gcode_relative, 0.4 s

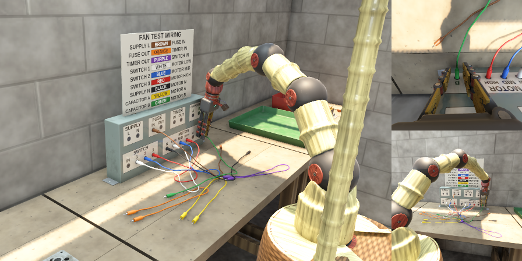R 732 -401 78, 18 0 -98, -3 100 0, 34. Base. Camera -177 928 681, 55 -76 -35, -80 -60 4

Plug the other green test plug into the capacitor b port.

G91 G1 X-2.7 Y0.0 Z14.9
